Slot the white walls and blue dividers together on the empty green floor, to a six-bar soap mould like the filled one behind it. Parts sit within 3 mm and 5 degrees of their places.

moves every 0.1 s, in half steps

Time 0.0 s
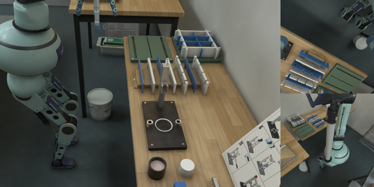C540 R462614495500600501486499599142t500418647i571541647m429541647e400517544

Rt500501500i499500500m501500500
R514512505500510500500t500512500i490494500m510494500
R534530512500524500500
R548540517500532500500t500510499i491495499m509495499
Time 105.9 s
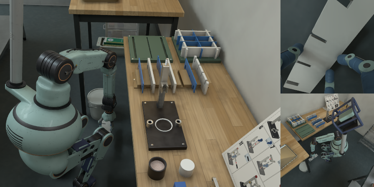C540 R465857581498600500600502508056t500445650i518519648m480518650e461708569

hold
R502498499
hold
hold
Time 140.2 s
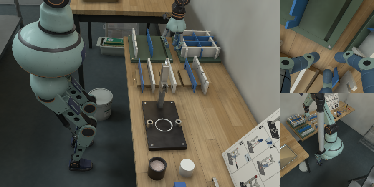C540 R549670547498600501600502509031t500476646i520512646m480512647e486548546

R569504426499500498500
R568504424
R570502423
R570502423499500498500
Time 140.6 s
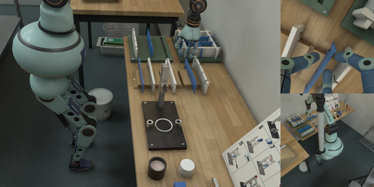C540 R565670531498600501600501509032t500476646i521512646m480512647e493558538

R569504426498500497500
R568504427
R561502432
R551502445
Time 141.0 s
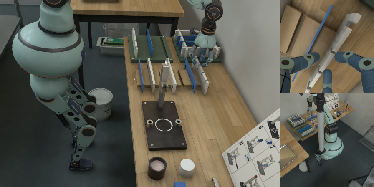C540 R579671516499600501600501509032t500476646i521512646m480512647e500572530

R530502467
hold
hold
hold
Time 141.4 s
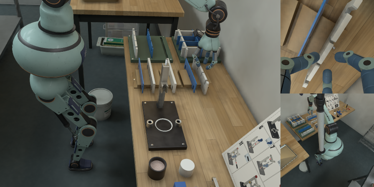C540 R581671513500600500600500509032t500476646i521512646m480512647e502577528

R500504503t500505500i496498500m504498500
R499512506
R498528504t500501500i499500500m501499500
R498540501t500506498i492495497m508495497
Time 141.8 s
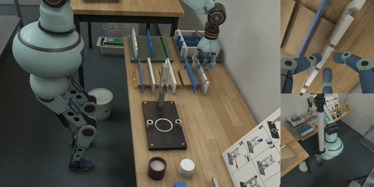C540 R581675514500600500600500509025t500480646i518510646m483510647e502578528

R497534500t500501500i499500500m500499500
R497522500t500505499i495497498m506497498
R497510500t500498501i502501501m498501501
Ri502501501
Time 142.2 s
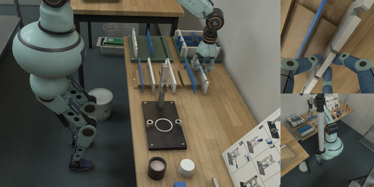C540 R580679514500600500600500509018t500482646i515509645m486508646e503580528

R500500500
Rm498501501
Rt500505500i497498500m503498500
Rm504498500
Rt500505500i496498500
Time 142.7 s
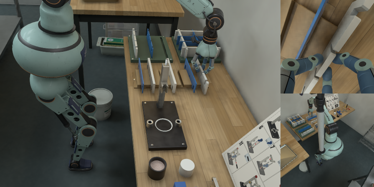C540 R580679514500600500600500509017t500484647i514508646m486508647e503580528

Rt500499500i496498500m504497500
Rt500499500i501500500m504497500
Rm505497500
Rm505496499
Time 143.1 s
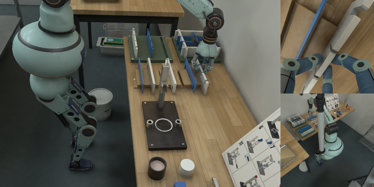C540 R580679514500600500600500509014t500483647i513508646m490507647e503580528

Rm505496499
Rm505496499
Rt500507497i494497497m506495496
Rt500517491i482489489m518488486
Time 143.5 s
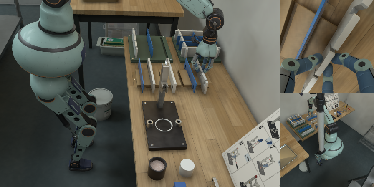C540 R580679514500600500600500509011t500483647i513508646m494505647e503580528

Rt500526485i472484479m527482475
R500494500t500528483i474484479m527481473
R500460500t500527483m526481474
R500426503m527481474
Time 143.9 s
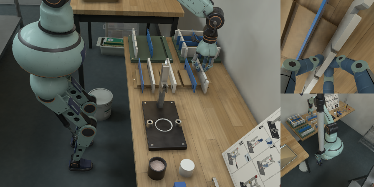C540 R580676514500600500600500509004t500485646i507505643m497505645e502578528

R494406512
R484410529t500526484
R467442557503500500500
R452478583
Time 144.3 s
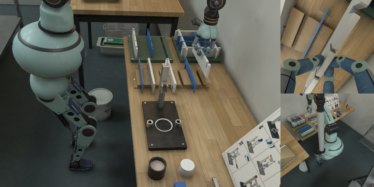C540 R577659520500600501600500509004t500486646i507505643m497505645e497565532

R445498593504500502500
R445500596504500502500
R445498596504500502500
R445498596506500501500
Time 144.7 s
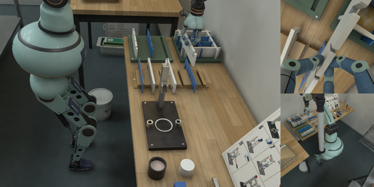C540 R565659541500600503600500509004t500486646i507505643m497505645e490553541

R443498597506500501500
R445500596504500502500
R446500595504500502500
R445502593507500502500
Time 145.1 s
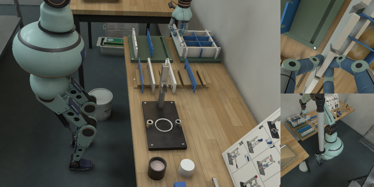C540 R552659562499600506600500509004t500486646i507505643m497505645e483546550

R449518588
R453538577504500502500
R470558550504500502500
R488562521506500501500
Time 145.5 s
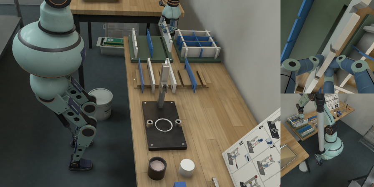C540 R543667578498600509600501509004t500486646i507505643m497505645e482546557

R496542505
hold
hold
hold
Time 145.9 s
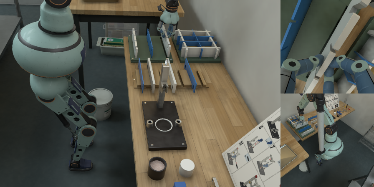C540 R542672579498599510600501509004t500486646i507505643m497505645e484548557

hold
hold
R502506499500504503500
R500514497499506506500
R500518497
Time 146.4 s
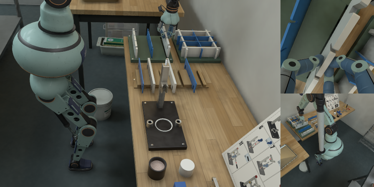C540 R543673579497599510600503507004t500486646i507505643m497505645e486550557

R500516497
R500514497
R500516497497502500500
R500518500494500499500
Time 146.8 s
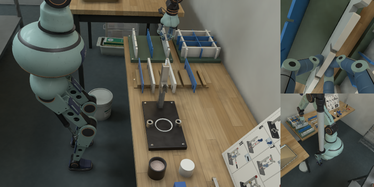C540 R543676578496599510600503506004t500486646i507505643m497505645e487551558

R501520502492500499500
R500520503492500499500
R500520503492500499500
R500520503492500499500
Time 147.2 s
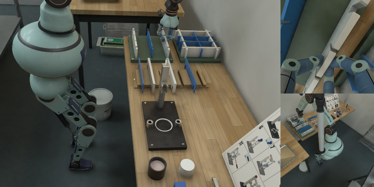C540 R543679579497600504600503506004t500486646i507505643m497505645e488553560

R500520503492500499500
hold
hold
hold
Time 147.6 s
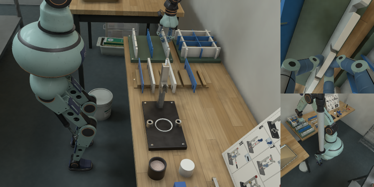C540 R543680579498600500600502505003t500486646i507505643m497506645e488554561

R499512498t500514493i487492491m515489489
R499508498t500501500i499500500m501500500
R502504499t500498500i502501500m498501500
R500494497t500496500i503502500m497502500
R499462496t500491500i508504501m487506500
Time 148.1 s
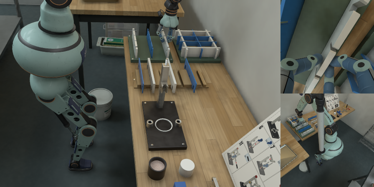C540 R543678579497600500600503505011t500482646i510507644m494508645e488554561

R495436486500498500500t500490500i508504502m486505501
R485448454t500496500i508503502m487504501
R477476420i505502502
R473492403499500498500i504501501
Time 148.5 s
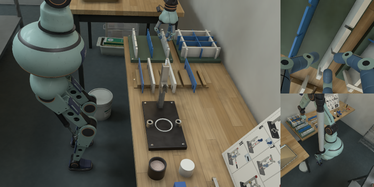C540 R539669567498600500600502506030t500475646i519511646m480512646e482545555

R471498402499498498500i502501501
R471500402
R471500402
R471500402
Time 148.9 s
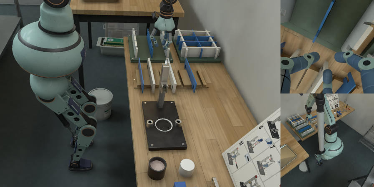C540 R533669545499600500600501507032t500476646i520512647m480513646e478541545

R473500403499498498500
R471500402
R471500402
R471500402
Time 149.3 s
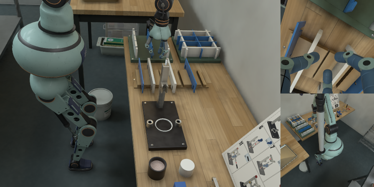C540 R527669524500600501600500508032t500476646i520512647m480513646e476538536

R473502408497498500500m500499500
R479514421
R483526440
R492520469500500500500
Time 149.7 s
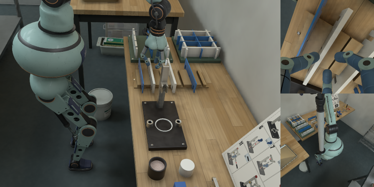C540 R523673508500600500600500509032t500476646i520512647m480512646e475539527

R497508490
hold
hold
R500522500t500504500i496498500m504498500
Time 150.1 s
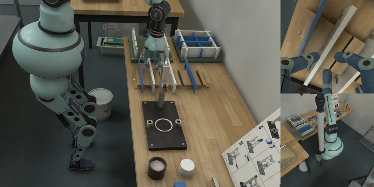C540 R523673508500600500600500509031t500476646i520512647m480512646e476540527

R497542500
R497540500t500502500i499499500m501499500
R497524500t500506498i492495496m507496497
Rt500500501i499499500m501500500
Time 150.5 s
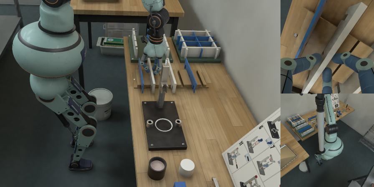C540 R522681508500600500600500509019t500482646i514508645m485509645e480544525

R498502501t500505498i493496497m507496497
Rt500498500i502502501m498501501
Rt500499501m498501502
Ri504502502
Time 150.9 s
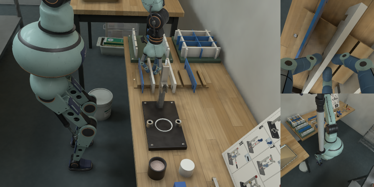C540 R522681508500600500600500509020t500481646i515509646m485509646e480544525

Rt500503501i498499501m502498501
Rt500505500m504497500
Rt500506500i496497500m505497500
Rt500501500i496497500m505497500
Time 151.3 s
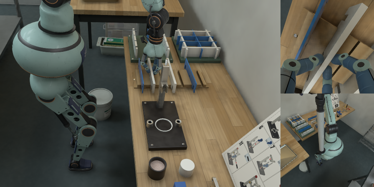C540 R522681508500600500600500509014t500484647i513508647m487508647e480544525

Ri500499500m505497499
Ri501500500m506496499
Rm506496499
hold
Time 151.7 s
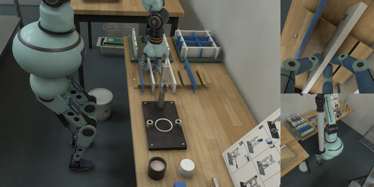C540 R522681508500600500600500509012t500483648i513508647m492506648e480544525

Rt500505498i496498498m504496497
Rt500516493i483490490m516489488
Rt500525486i473484480m526483477
Rt500528482i473483477m528480473
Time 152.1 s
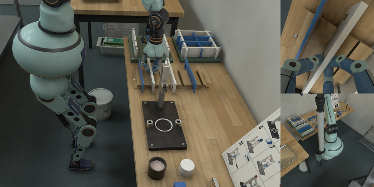C540 R522681508500600500600500509004t500485647i507505644m496505645e480544525

Ri474484477m527481474
Ri474483477
Rt500527483m528481473
Ri474483477
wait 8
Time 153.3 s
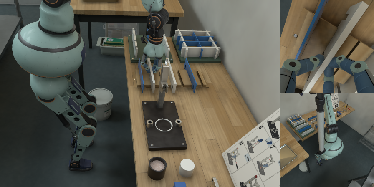C540 R522681508500600500600500509004t500486646i506506644m496505645e480544525

R500484500
R502446499
R501414504500498500500
R500406517498490501500
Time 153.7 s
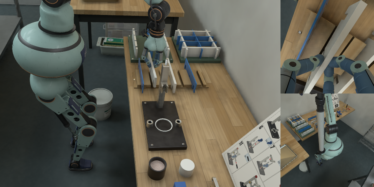C540 R522670508500600500600500509004t500486646i507506644m497506645e474538527

R500424533500478503500
R501460549499462506500
R503490558499448506500
R504500559499444506500
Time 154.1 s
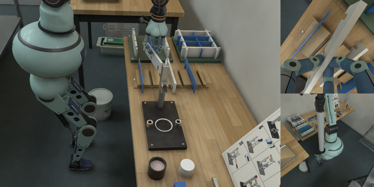C540 R522660518498600499594503535004t500486646i507506644m497506645e468533534

R503502560499442506500
R501502562498442504500
R501502562498444504500
R501502562496444505500
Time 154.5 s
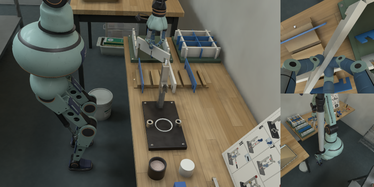C540 R522661531495600495570506571004t500486646i507506644m497506645e469533540

R503502560495444504500
R503502560497444502500
R501500562497444502500
R499502563497442502500
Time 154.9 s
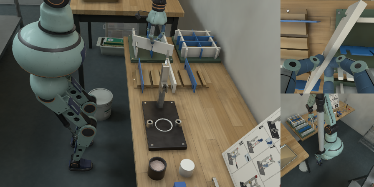C540 R523661544496599490534511593004t500486646i507506644m497506645e469533546

R499502563496442501500
R500502560496444501500
R500500550497454500500
R500500527499476498500
